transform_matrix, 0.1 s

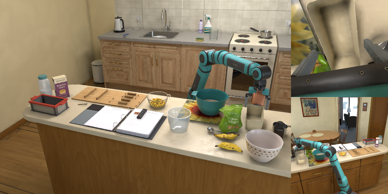R 543 586 1033, -1 0 -100, -14 99 0, 110. Base. Camera 2168 735 1851, -78 -45 -44, -48 87 -4
matrix: -0.990 -0.140 -0.005 0.543 -0.140 0.990 -0.005 0.586 0.006 -0.004 -1.000 1.033; gripper: 0.110
base: 0.000 0.000 0.000

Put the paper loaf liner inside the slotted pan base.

matrix: -0.990 -0.138 -0.003 0.545 -0.138 0.990 -0.003 0.586 0.004 -0.003 -1.000 0.999
